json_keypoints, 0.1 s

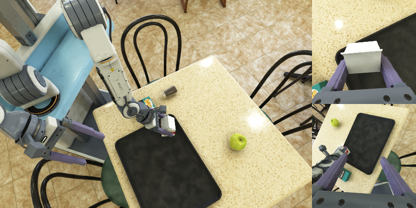R 561 -300 1058, 59 10 -80, -37 -85 -38, 80. L 731 -90 799, 56 14 -81, 36 -93 9, 57. Camera 799 -353 1569, -18 41 -89, 95 30 -6
{"right": {"points": [490.3, -311.7, 1154.3, 579.6, -257.2, 1077.1, 542.5, -342.0, 1039.1]}, "left": {"points": [662.9, -107.2, 896.9, 744.5, -126.1, 802.8, 716.9, -54.7, 795.9]}}

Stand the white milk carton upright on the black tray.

{"right": {"points": [490.1, -311.7, 1154.5, 579.4, -257.1, 1077.3, 542.3, -341.9, 1039.3]}, "left": {"points": [651.9, -115.8, 884.1, 732.2, -130.3, 789.6, 713.8, -63.9, 788.9]}}
